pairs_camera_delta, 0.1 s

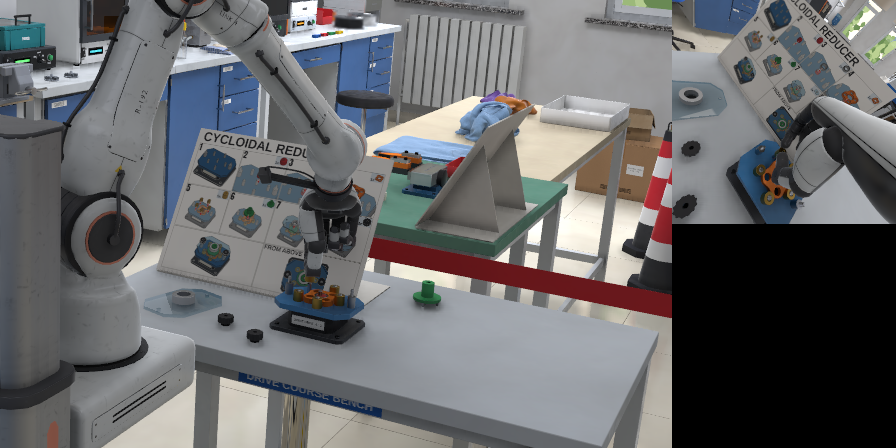R -44 88 1986, -8 96 28, -3 -28 96, 2, tips 24 48 155, 26 80 157, 9 63 94, -14 59 84, -31 57 76. Base. Camera 1565, 7 -96 -27

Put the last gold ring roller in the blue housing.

position x=+0 y=+2 z=+2 grip=-2 thumb thumb_x=+0 thumb_y=+3 thumb_z=-1 index index_x=+0 index_y=-3 index_z=-2 middle middle_x=+0 middle_y=+0 middle_z=+0 ring ring_x=+0 ring_y=+0 ring_z=+0 little little_x=+1 little_y=+0 little_z=+0 | base forward=+0 left=+0 turn_left=+0.0
